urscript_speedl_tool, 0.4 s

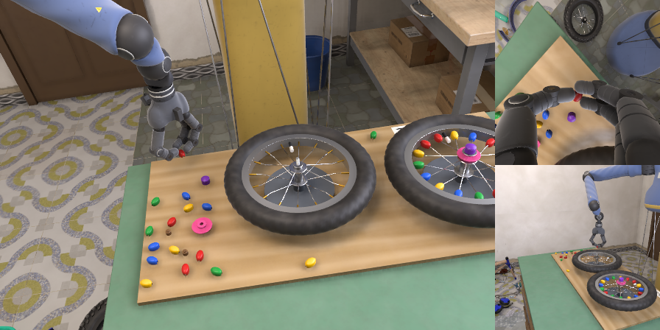R -263 725 875, 0 100 0, 65 0 76, 3, tips 0 -15 159, 15 4 158, -15 15 161. Camera 789, -8 67 74, 99 11 0

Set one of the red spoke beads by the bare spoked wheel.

speedl(in_tool([-0.091, 0.059, -0.038, -0.01, 0.02, -1.14]), a=5)
rq_move(255)
set_thumb([0.000, 0.000, 0.000])
set_index([0.000, 0.000, 0.000])
set_middle([0.000, 0.000, 0.000])
